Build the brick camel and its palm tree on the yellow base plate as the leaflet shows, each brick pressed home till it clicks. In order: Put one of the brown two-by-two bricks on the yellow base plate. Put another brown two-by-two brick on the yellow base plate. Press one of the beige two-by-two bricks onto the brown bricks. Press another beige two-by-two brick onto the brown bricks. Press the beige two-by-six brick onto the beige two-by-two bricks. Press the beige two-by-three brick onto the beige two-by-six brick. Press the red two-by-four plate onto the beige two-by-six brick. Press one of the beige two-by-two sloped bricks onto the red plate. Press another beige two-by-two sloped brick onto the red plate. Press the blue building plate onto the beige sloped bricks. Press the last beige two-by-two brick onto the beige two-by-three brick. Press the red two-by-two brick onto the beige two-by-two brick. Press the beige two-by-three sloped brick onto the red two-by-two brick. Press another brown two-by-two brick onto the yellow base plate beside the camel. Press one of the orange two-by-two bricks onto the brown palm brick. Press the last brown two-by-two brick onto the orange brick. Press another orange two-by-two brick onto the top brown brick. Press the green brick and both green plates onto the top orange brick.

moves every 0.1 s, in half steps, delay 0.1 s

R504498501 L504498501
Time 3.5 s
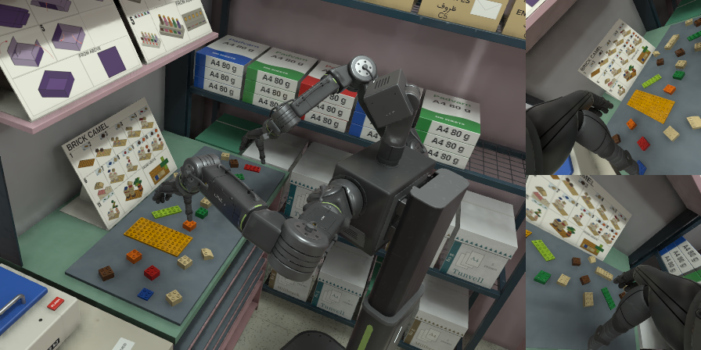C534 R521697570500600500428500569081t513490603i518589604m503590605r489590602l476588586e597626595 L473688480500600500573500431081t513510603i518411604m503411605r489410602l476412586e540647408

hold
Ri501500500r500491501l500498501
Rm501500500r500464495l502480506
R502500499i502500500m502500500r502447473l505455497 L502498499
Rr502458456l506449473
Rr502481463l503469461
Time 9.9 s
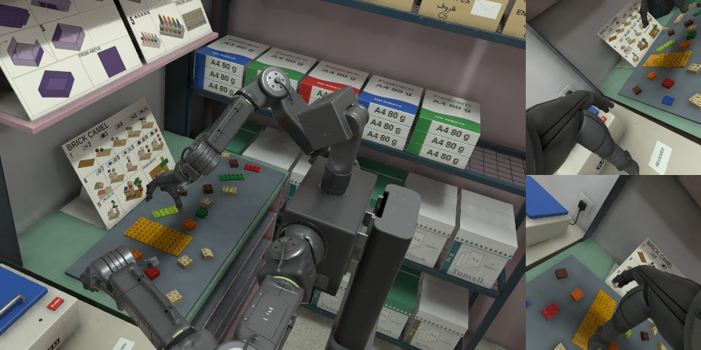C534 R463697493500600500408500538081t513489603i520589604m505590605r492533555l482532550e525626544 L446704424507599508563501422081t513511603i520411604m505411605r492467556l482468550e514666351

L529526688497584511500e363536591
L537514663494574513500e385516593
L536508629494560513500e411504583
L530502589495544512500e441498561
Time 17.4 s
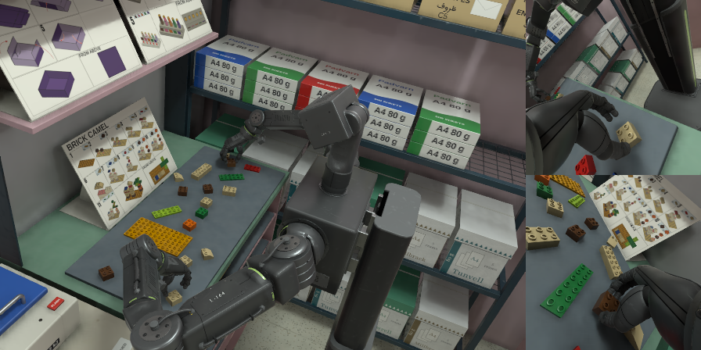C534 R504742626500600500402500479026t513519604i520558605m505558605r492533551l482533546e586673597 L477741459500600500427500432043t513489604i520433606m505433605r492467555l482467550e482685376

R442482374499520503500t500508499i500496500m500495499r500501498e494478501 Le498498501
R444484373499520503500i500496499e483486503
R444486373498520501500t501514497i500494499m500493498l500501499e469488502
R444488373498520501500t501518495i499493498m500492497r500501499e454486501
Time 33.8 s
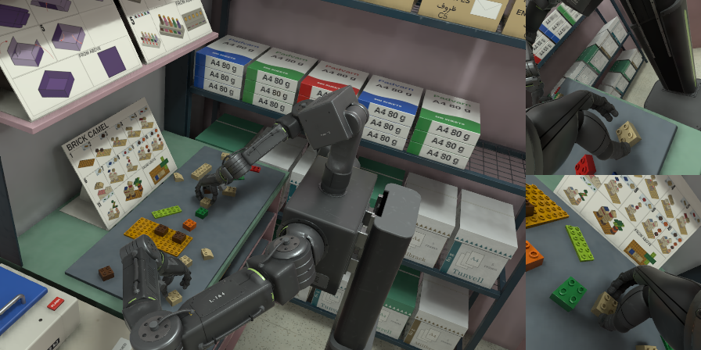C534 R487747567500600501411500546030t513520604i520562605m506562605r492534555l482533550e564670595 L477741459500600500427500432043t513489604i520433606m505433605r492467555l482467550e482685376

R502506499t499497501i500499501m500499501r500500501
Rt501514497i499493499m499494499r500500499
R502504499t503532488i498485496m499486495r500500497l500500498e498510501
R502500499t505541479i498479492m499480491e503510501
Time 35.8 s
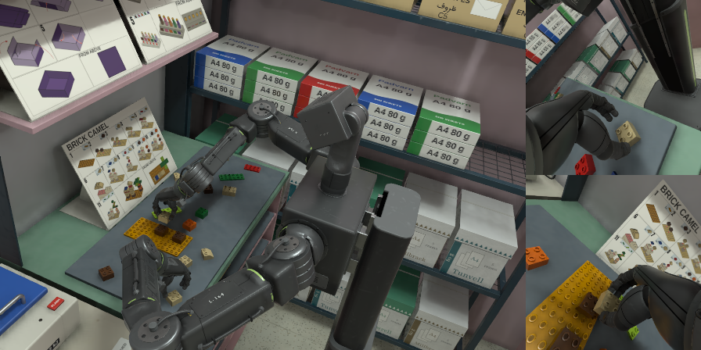C534 R458736525500600500408500539026t512521604i520559605m506560605r491536547l482535543e526665573 L476741458500600500427500432043t513489604i520433606m505433605r492467555l482467550e482685376

R496522493t503525492i498487497m499488496
Rt503522493i498489497m499489497
Rt503520494i499490498m499490497
R503500501t502518495i499491498m499491498
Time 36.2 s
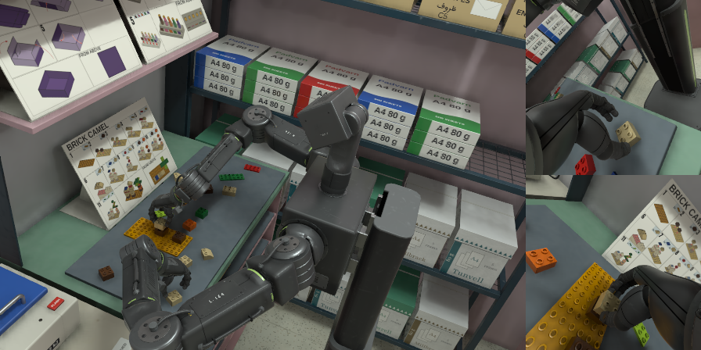C534 R456739523499600500408499539026t512521604i520559605m506560605r492536547l482535543e523668570 L477741458500600500427500432043t513489604i520433606m505433605r492467555l482467550e482685376

Rt502516496i499492498m500492498
Rt501515496
Rm500493497
Rt501517495m499492497
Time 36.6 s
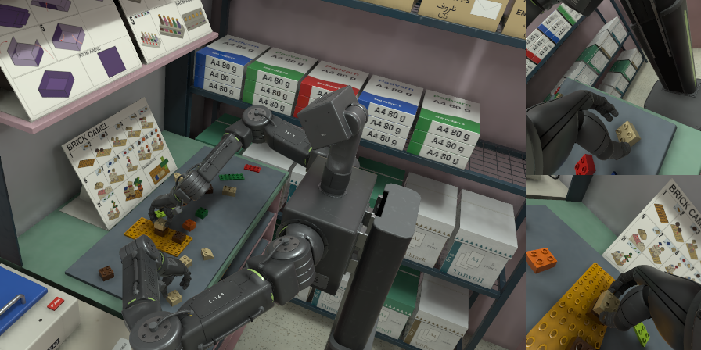C534 R456739523499600500408499539027t513520604i520559605m506560605r492536547l482535543e523668570 L477741458500600500427500432043t513489604i520433606m505433605r492467555l482467550e482685376

R504498502t502521494i499490498m499491497
Rt502524492i499488497m499489496
R504498502t503526491i499487497m500488496
hold
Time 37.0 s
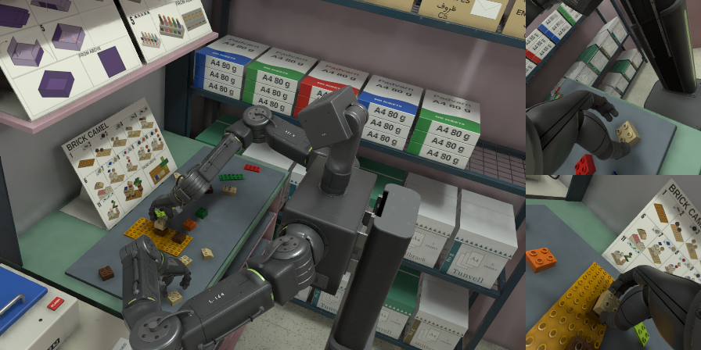C534 R456739523499600500408499539026t513521604i520559605m505560605r492536547l482535543e523668570 L477741458500600500427500432043t513489604i520433606m505433605r492467555l482467550e482685376

Rt502525491
hold
Rt502522493i499489497m499489497
R503500501t502520494i499490497m499490497
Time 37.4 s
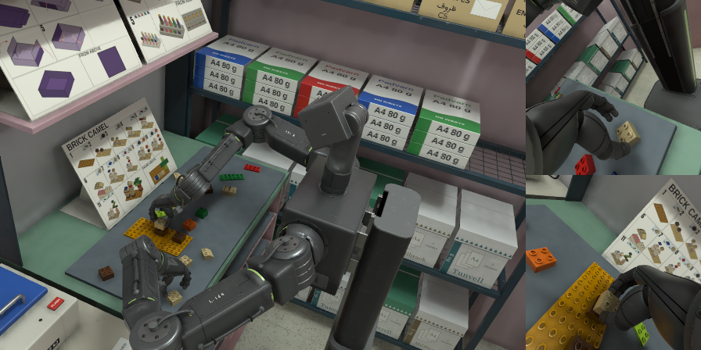C534 R456739523499600500408499539026t512521604i520559605m506560605r492536547l482535543e523668570 L477741458500600500427500432043t513489604i520433606m505433605r492467555l482467550e482685376

R503504501t502518495m499491497
Rt501516495i499491498m500492497
R503504501t501516496i499492499
R503506501t501517495i499492498
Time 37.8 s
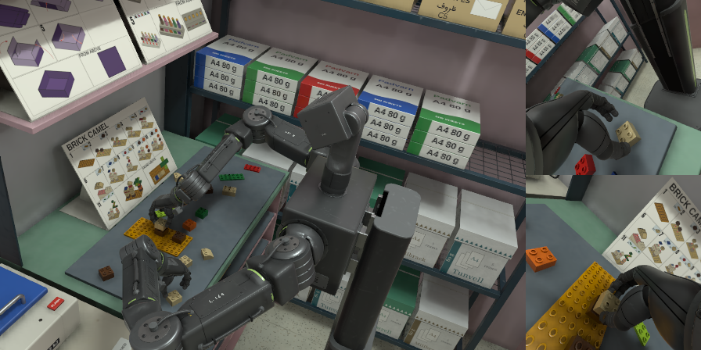C534 R456740523499600500408499539027t512520604i520559605m505560605r492536547l482535543e523669570 L477741458500600500427500432043t513489604i520433606m505433605r492467555l482467550e482685376

R503508501t502522493i499489497m499490496
R503510501
R503512501t503524492i499488497m499489496
R503516501t503526491i498487497m500488496
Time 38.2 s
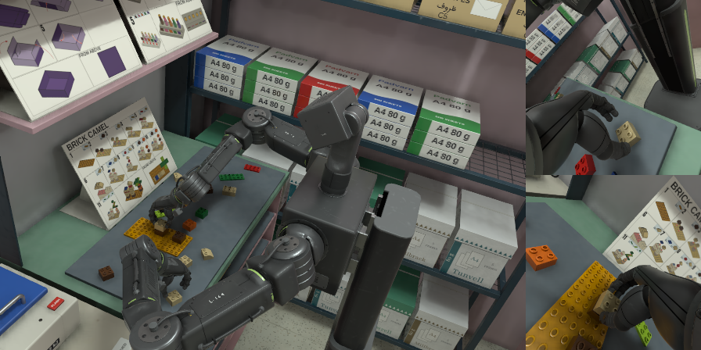C534 R456741523499600500408499539026t512520604i520559605m505559605r492536547l482535543e523669570 L477741458500600500427500432043t513489604i520433606m505433605r492467555l482467550e482685376

R503520501t503527490
R503522501
hold
hold
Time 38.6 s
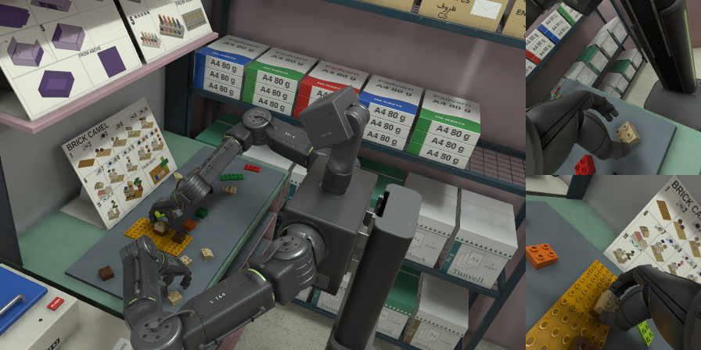C534 R456742523499600500408499539026t512521604i520559605m505559604r492536547l482535543e523670570 L477740458500600500427500432043t513489604i520433606m505433605r492467555l482467550e482685376

hold
R504510502t501513497i500493499m500494499 L498518504498502501500
R504506502t500501500i500500501m500500501 L494534506t500496500i500503500m500503500
R503504501t500499500i500501500m500501500e499492498 L494540506t500494500i500505500m500508500
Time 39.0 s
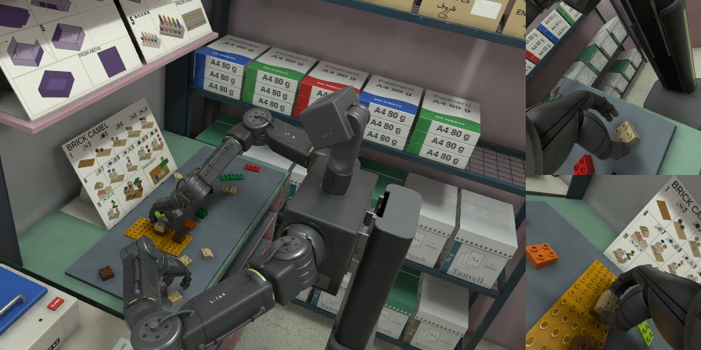C534 R456742523499600500408499539027t512521604i520560606m506560605r492536547l482535543e523671570 L477742459500600500427500432043t513488604i520433606m505433605r492467555l482467550e482685377

R503498501t500499500i499501500m500501500e499490498 L498532504i500505500m500505500
R503490501t500499499i500502499m500502499 L503520501t500496500i500506500m500505500
R504486500t500498500i500503500m500503500 L504512500t500496500i500506500m500505500
R503474501t500492500i500507500m500507500r500500501l500498502 Lt500496500m500504500
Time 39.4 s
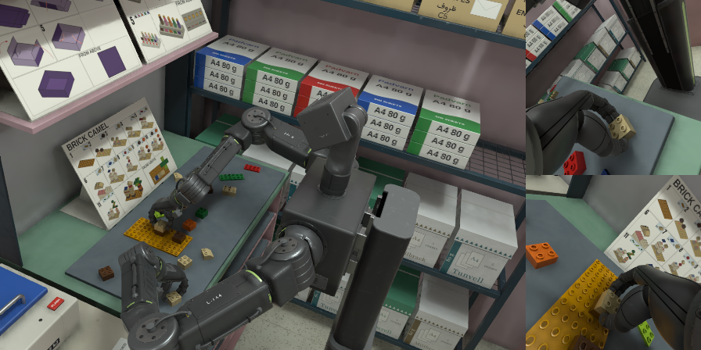C534 R456742523499600500408499539031t512518604i520562605m506562605r492536547l482535543e523670569 L476748459500600499426500432030t513483604i520439606m505440605r492467555l482467550e481688378

R504466507t500493501i500505500m500505501r500498505l500499502 L503504501t500494499i500504499m500503499
R511464535r500499504l501498505 Lt502477493i499512497m500510496r500499498l500500498
R519468570 Lt504464484i498519493m499517492r500500497l501500498
R527474604499502498500r500500502l500500503e564478560 L502490503l501500498
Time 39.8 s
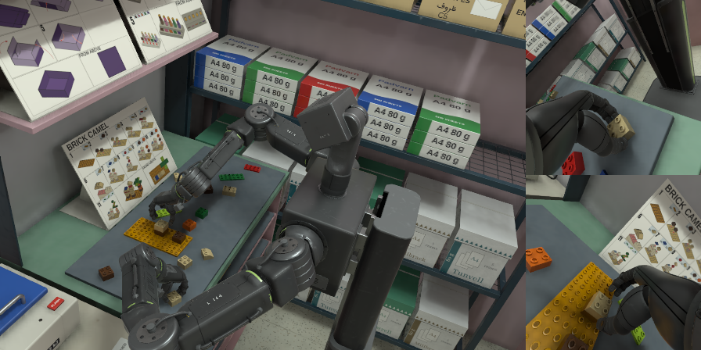C534 R457737526499600500408499539044t512511605i520567605m506568606r492534551l482533547e524667571 L476748459500600500426499432026t513480604i520441605m505442605r492466554l482467549e481688378

R534480625l500500502 L503478510500498500500t503467486m499517493r500500498l501500498
R538486635r500500502 L501468534500494500500t503469488i498518494m500516494r500500498
R538490640500504500500 L499466558500488500500t503474491i498515496m500513496r500500498l500500498
R538494640r500500502l500500501e586496550 L495466588500482500500t502480494i498512497m500510497r500500498l500500498
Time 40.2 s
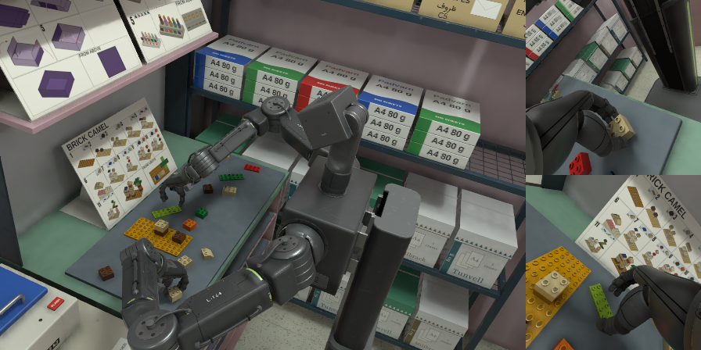C534 R462734547500600500408500540044t512511605i520567605m506568606r492534553l482533549e537664583 L476745462500600500428500431026t513480604i520442605m505442605r492467551l483467547e481687379

R536496640502504499500 L494468607500476500500t501485496i499509498m500507498r500500498
R537496638502504499500 L494470619500474500500t501489497i499507498m500506498r500500498l500499498
R537498638r500499501 L494472623501474502500t501492499i499506499m500504499r500499498
R537502638500504500500e571506524 L493474626501474502500t501493499i499505499r500499499e462498600
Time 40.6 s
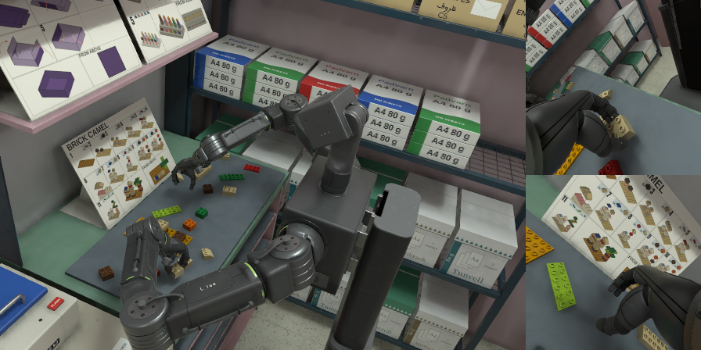C534 R468733571500600500409500542044t512511605i520567605m506568606r492534555l482533550e552664591 L474740480500600499438499422027t513481604i520442605m505442605r492467549l482467545e474688390

R537504638e564504519 L493478626503472501500t501487497i499507498m500505498r500498500l500499499e467496604
R537508638500504500500e554506513 L491482625503472501500t502479494i499510497m500508497e473492603
R536512636e543510510 L491486622503472501500t502476493i499511497m499510496r500499499
R534518625e532514507 L493494612501474502500t503473491i499513496m499512495r499499499
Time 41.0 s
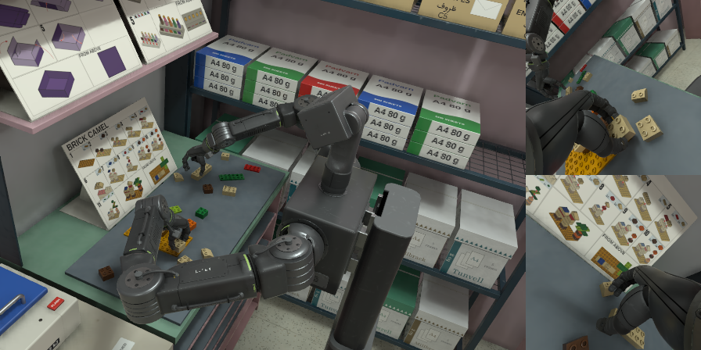C534 R473734595500600499410501543044t512511605i520567605m506568606r492533556l482533550e564665595 L472736501501600499451499413026t513481604i520442605m506442605r492465548l482466543e468688407

R529522608503504501500e516516505 L495502597501478502500i498514496
R522528575e501514502 L497514564m500512496
R514530545 L498522533503492501500t503475492i498513497m500511497
R505522518 L499520510t503477493i499512497m500510497
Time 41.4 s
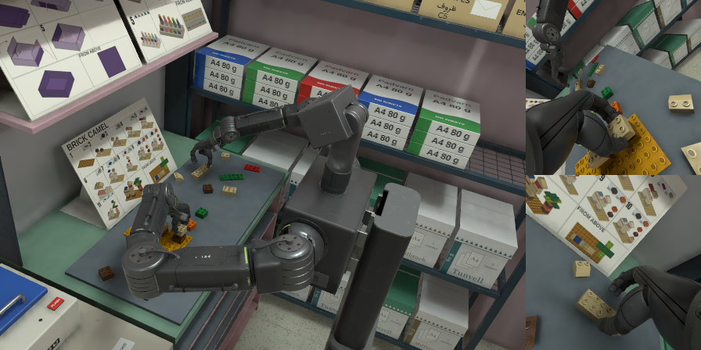C534 R478739612500600500411500545044t512511605i520567605m506568606r492533556l482533550e569667596 L471737517501600499461499408026t513481604i519442605m505442605r491464548l482465543e466687422

Lt502480494i499511497m499509497
R502502499500500500500 Lt501484496i499509498m499507497r500500499l500499499
L502500496501500502500t501488497i499507498m500505498
Lt501490498i500506499m500504499
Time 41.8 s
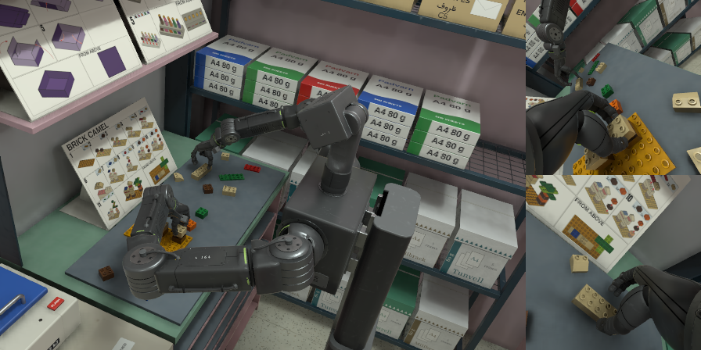C534 R478741614500600500411500545044t512511605i520567605m506568606r492533556l482533550e568668596 L471739518501600500462500408027t513481604i519442606m505442605r491464547l481465543e467689424

Lt501489498
Lt501484496i499508498m500507498
Lt502480494i499511497m500509496
Lt502480495m500509497
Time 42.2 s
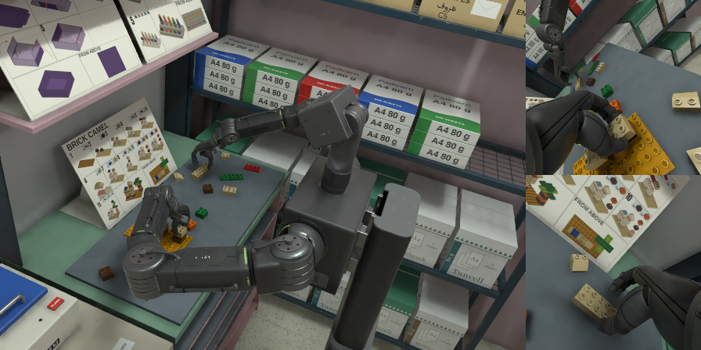C534 R478741614500600500411500545044t512511605i520567605m506568606r492533556l482533550e568668596 L471739518500600500462500408027t513481604i520442606m505442605r491464547l481464542e467689423

R499496494 Lt502479494i499512497m499510497
Lt502478494
R501496493 Lt502479494i498511497
Lt502481495i498510497m500509497
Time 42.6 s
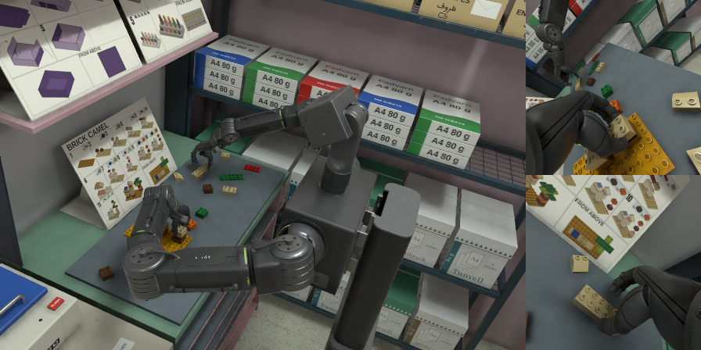C534 R478741613500600500411500545044t512511605i520567605m506568606r492533556l482533550e568668596 L471739518500600500462500408026t513481604i520442606m505442605r491464547l481464542e467689423

Lt502483496i499509498m500508498
R501498497 Lm500507498
Lt501484496
Lt501486497i499508498m500506498
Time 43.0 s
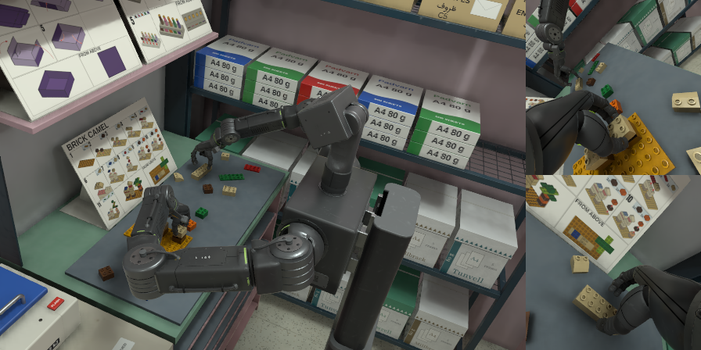C534 R478741613500600500411500545044t512511605i520567605m506568606r492533556l482533550e568668596 L471739518500600500462500408027t513481604i520442606m505442606r491464547l481464542e467689423

L500502500500502500500t501487497i499507498
L498504501500504500500
L498504501500504500500
L499504498t501485497
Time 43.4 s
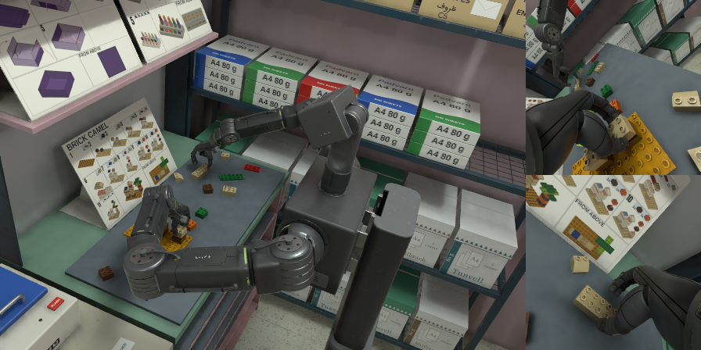C534 R478741613500600500411500545044t512511605i520567605m506568606r492533556l482533550e568668596 L471740518500600500460500408027t513482604i520442605m506442606r491464547l481464542e467689424

L501504497t501483496i499508498m499507497
L501508497i499509498
L501510497
L501514497t502482495m500508497
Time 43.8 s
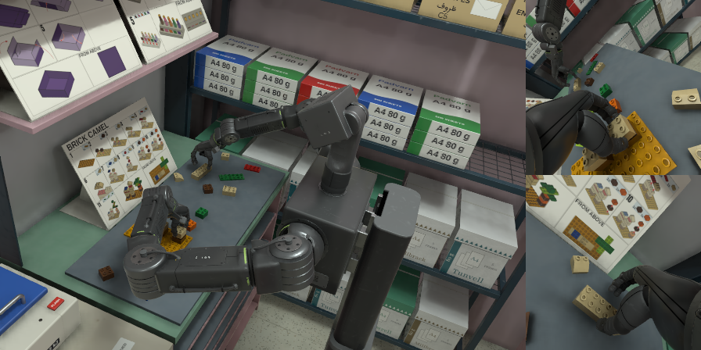C534 R478741613500600500411500545044t512511605i520567605m506568606r492533556l482533550e568668596 L471741518500600500460500408027t513482605i520442605m505442605r491464547l481464542e467690424

L501518497t502480495i499510498
L501522497t502479494m500509497
Lt502478494i498511497
hold
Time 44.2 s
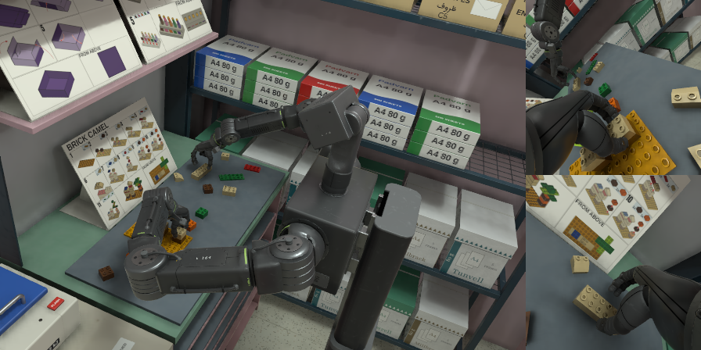C534 R478741613500600500411500545044t512511605i520567605m506568606r492533556l482533550e568668596 L471742518500600500460500408026t513481604i520443606m506443605r491464547l481464542e467691425

hold
R499516503 L501510497t502480495i499510498m499508498
R500530504500502500500t501503500i500497500m500497500 L501506497t501491498i500504499m500504499
R500536504t501508500i500492500m500494500 L501502497t500501500i500499500m501500500
